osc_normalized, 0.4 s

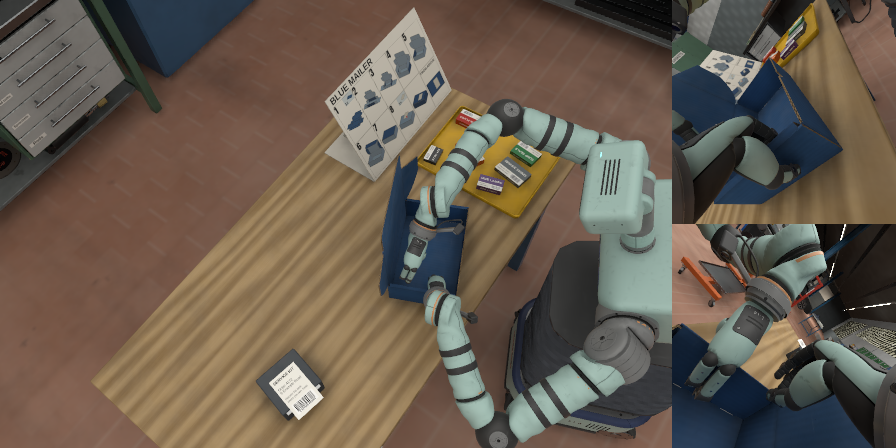R 590 117 123, 17 19 -97, 19 96 22, 9, tips 13 26 105, 17 53 105, 4 43 106. L 522 128 42, 11 0 -99, -22 97 -2, 13, tips 13 -27 103, 17 -52 105, 4 -54 105. Base. Camera 497 679 1423, 20 -45 -87, -96 -25 -10

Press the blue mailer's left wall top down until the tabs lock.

[-0.001, 0.037, -0.028, 0.004, 0.005, 0.001, 0.99, 0.000, 0.044, 0.001, 0.000, -0.046, 0.001, 0.000, 0.000, 0.000, 0.000, 0.000, 0.000, 0.000, 0.000, 0.000, 0.99, 0.000, 0.000, 0.000, 0.000, 0.000, 0.000, 0.000, 0.000, 0.000, 0.000, 0.000, 0.000]
